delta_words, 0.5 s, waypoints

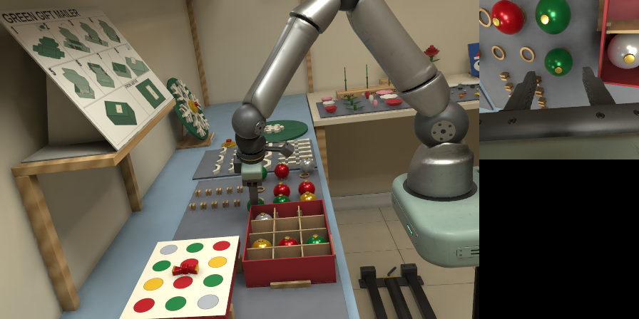R -27 459 981, -5 93 36, -10 35 -93, 60. Base. Camera 551, -5 35 94, 99 14 0

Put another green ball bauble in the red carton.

R left 3 down 22 away 9 tipnear 1 cw 1 tipright 3 close 38
